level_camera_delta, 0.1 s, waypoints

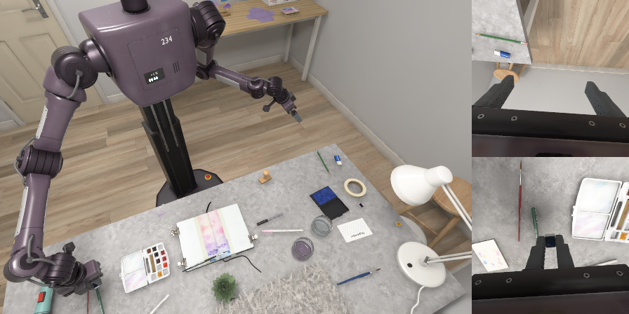R -488 901 160, -1 100 0, 84 1 54, 16. L 270 797 891, 55 82 15, -32 4 95, 110. Base. Camera 1776, -1 79 61, 100 1 0

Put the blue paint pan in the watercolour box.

R500499501500500500496 L500500501500500500500 B490528574
